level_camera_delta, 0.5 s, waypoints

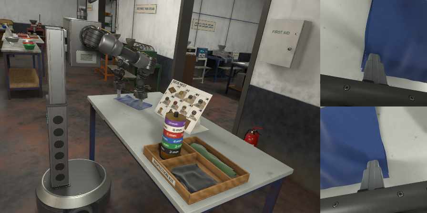R -85 625 1726, 9 99 12, 78 0 -63, 0. L -291 626 1909, 4 100 5, 73 0 -68, 0. Base. Camera 654, 4 34 94, 99 -12 0

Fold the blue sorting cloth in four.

R513503536497505503500 L534502520487498511501 B500500500
